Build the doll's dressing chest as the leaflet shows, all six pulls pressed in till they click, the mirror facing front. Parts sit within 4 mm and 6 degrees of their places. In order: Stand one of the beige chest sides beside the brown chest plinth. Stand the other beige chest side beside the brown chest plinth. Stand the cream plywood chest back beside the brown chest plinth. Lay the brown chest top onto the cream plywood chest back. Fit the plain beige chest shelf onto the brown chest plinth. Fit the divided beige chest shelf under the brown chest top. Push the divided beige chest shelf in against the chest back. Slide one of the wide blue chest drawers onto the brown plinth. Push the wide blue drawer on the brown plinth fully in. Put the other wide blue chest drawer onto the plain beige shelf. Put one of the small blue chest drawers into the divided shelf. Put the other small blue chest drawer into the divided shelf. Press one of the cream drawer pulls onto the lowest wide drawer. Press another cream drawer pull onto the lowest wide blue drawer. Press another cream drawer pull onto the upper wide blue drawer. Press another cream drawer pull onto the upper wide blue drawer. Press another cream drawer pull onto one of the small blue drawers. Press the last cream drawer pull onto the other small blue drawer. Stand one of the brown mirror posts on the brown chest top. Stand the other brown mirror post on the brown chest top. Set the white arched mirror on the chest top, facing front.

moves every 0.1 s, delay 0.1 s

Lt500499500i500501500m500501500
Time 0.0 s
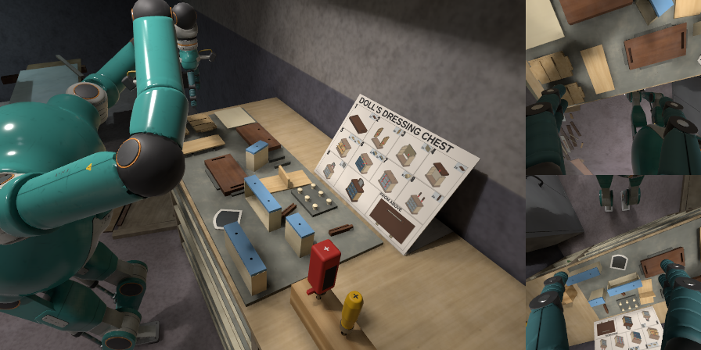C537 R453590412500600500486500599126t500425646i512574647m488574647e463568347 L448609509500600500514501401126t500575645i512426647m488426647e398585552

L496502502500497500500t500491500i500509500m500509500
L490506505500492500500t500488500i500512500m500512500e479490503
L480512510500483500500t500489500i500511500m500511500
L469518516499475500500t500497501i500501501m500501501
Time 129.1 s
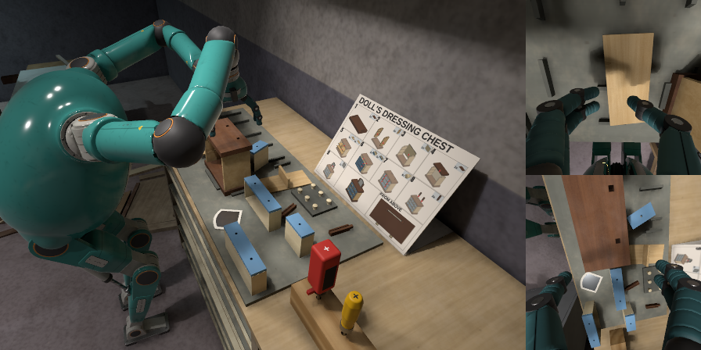C537 R483610457507599514593488535118t500431645i512567647m488567647e465579380 L455650527501600499542499409034t500526643i512475645m488475645e409580585

Lt500495500i500505500m500505500
Lt500495500i500505500m500505500
Lt500495500i500505500m500505500
Lt500496500i500505500m500505500
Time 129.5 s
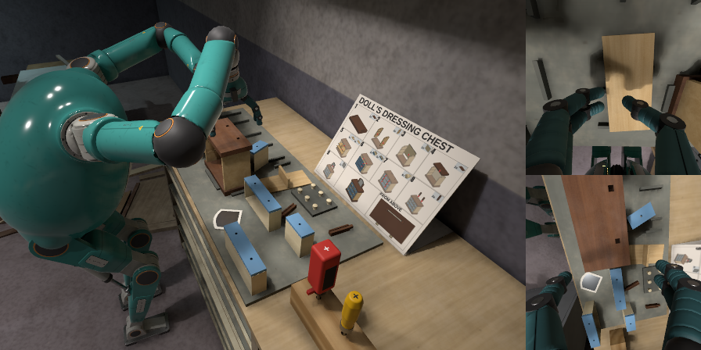C537 R483610457507599514593488535118t500431645i512567647m488567647e465579380 L455657527500600499542500409021t500519643i512481645m488481645e409582585

Lt500500502i500501502m500501502
Lt500500502i500501502m500501502
Lt500499502i500502501m500502501
Lt500497501i500504500m500505500
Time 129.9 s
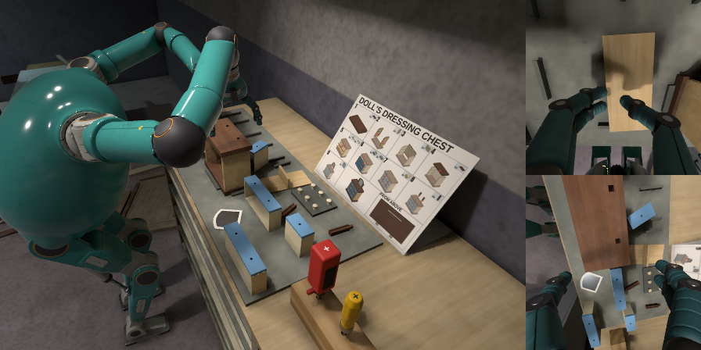C537 R483610457507599514593488535118t500431645i512567647m488567647e465579380 L455657527500600499542500409016t500517645i512484647m488484647e409582585

Lt500496500i500505500m500505500
Lt500495500i500505500m500505500
Lt500495500i500505500m500505500
Lt500495500i500505500m500505500
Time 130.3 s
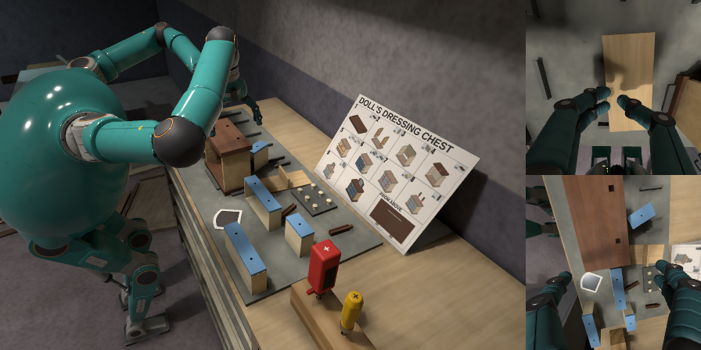C537 R483610457507599514593488535118t500431645i512567647m488567647e465579380 L455657527500600499542500409005t500512645i512490647m488490647e409582585

Lt500495500i500505500m500505500
Lt500496500i500504500m500504500
Lt500505503i500495503m500495503
Lt500528507i500476506m500476506
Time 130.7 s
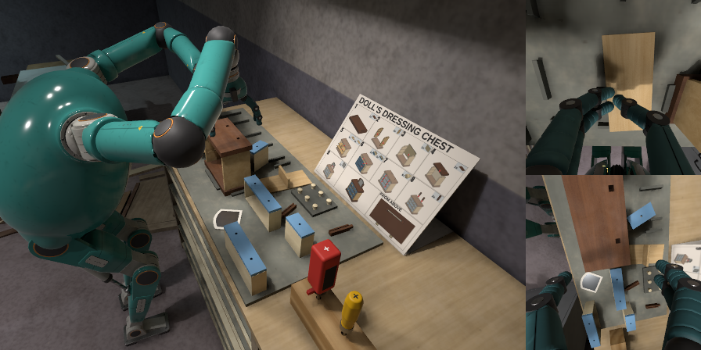C537 R483610457507599514593488535118t500431645i512567647m488567647e465579380 L455657527500600499542500409000t500509646i512493647m488493647e409582585

Lt500551505i500452505m500452505
Lt500555499i500447500m500447500
hold
Lt500522493i500476494m500476494
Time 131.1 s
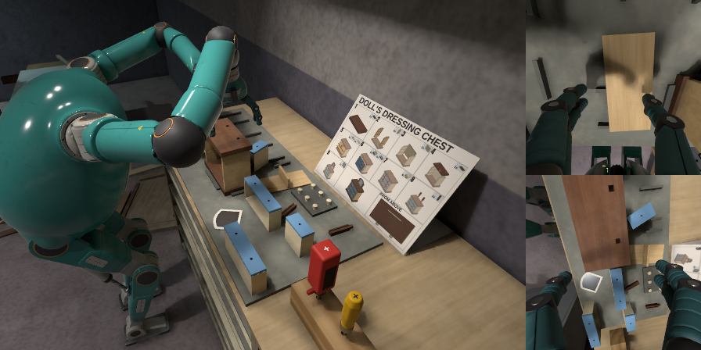C537 R483610457507599514593488535118t500431645i512567647m488567647e465579380 L455657527500600499542500409107t500565650i512441652m488441652e409582585

Lt500512495i500485495m500485495
hold
L500500499t500499499i500499498m500498498
L500501495499498502500t500488500i500510499m500510499
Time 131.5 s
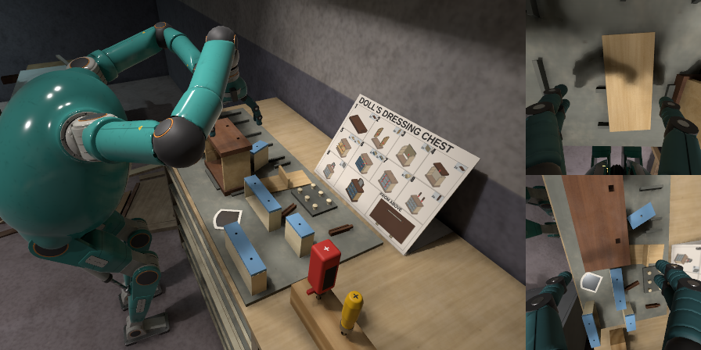C537 R483610457507599514593488535118t500431645i512567647m488567647e465579380 L455657527500600499542500409126t500575645i512428647m488428647e410582585

L500503490499496504500t500487500i500511500
L500506484498494507500t500488499i500511499m500510499
L500508481498494508500t500499500i500499500m500499500
L500511484499495506500t500498501i500502501m500502501
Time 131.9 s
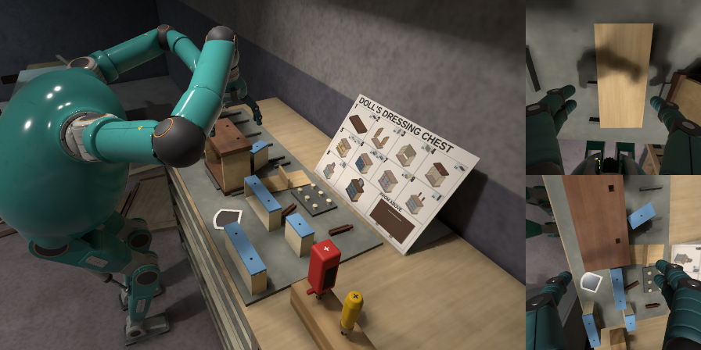C537 R483610457507599514593488535118t500431645i512567647m488567647e465579380 L454659521491600497548501412104t500561646i512440647m488439647e414584580

L499513489499496504500t500501500i500503500m500504500
L498513495t500498500i500504500m500504500
L498511498t500497499i500503499m500503499
L499507499t500497500m500501500e500500500
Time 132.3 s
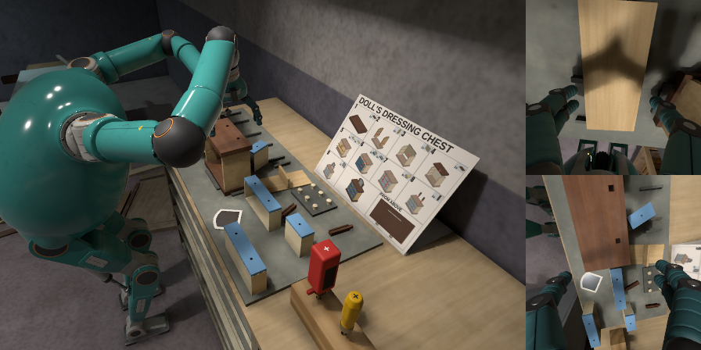C537 R483610457507599514593488535118t500431645i512567647m488567647e465579380 L454664518488599495551502414101t500560646i512442647m488442647e417588578

Lt500499500
Lt500499500i500502500m500502500
Lt500494501i500505501m500506501
Lt500499500i500499500m500500499
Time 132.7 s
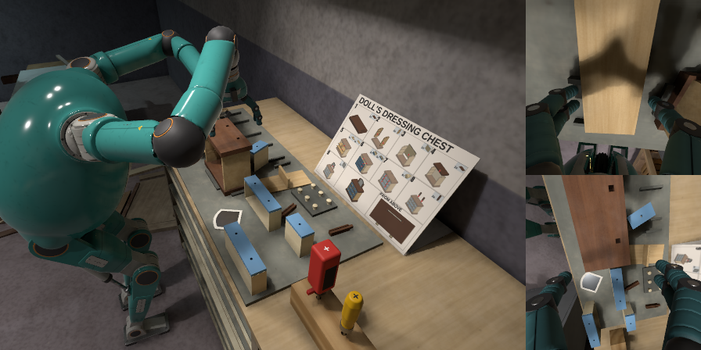C537 R483610457507599514593488535118t500431645i512567647m488567647e465579380 L454665518488599495551502414096t500558646i512445647m488445647e417587578

Li500498500m500498500
hold
Li500499500
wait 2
Lt500495500i500504500m500504500
hold
